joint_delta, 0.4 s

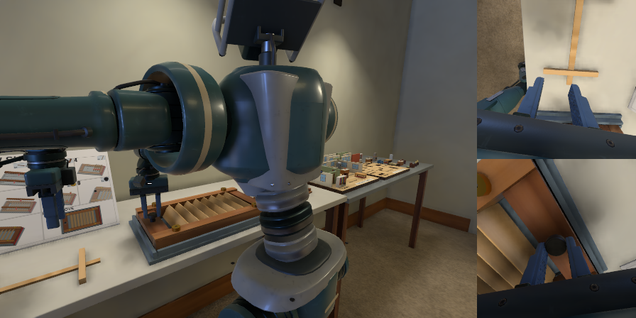R joints 78 -9 -94 77 -101 86 -66, 382 132 81, 0 -1 -100, 45 89 -1, 28. L joints 83 88 -85 126 -92 88 -71, 330 369 162, 0 0 -100, 95 -32 0, 37. Torso joints 426. Base. Camera -292 403 388, 70 -69 -19, -70 -71 0

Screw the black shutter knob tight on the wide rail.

R479502521503474512999472 L500500499498500499498500 B500500500
